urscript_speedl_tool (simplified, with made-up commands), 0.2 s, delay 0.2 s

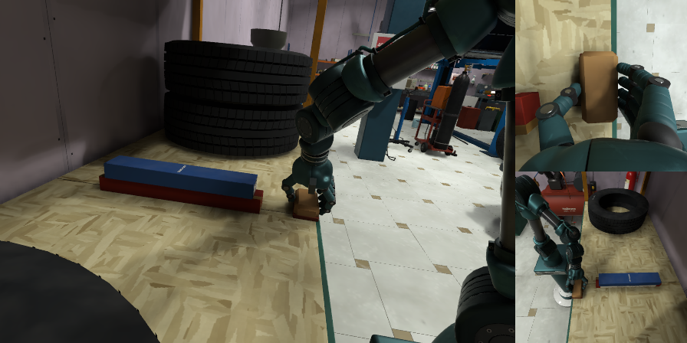R 163 320 692, 12 89 44, 99 -6 -14, 58, tips 0 -42 144, 35 30 146, 12 35 147, -12 34 147, -35 34 147. Camera 355, 3 35 94, 100 -10 0

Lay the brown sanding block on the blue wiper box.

speedl(in_tool([0.051, 0.000, -0.099, 0.00, 0.00, 0.00]), a=5)
rq_move(169)
set_thumb([0.000, 0.000, 0.000])
set_index([0.000, 0.000, 0.000])
set_middle([0.000, 0.000, 0.000])
set_ring([0.000, 0.000, 0.000])
set_little([0.000, 0.000, 0.000])
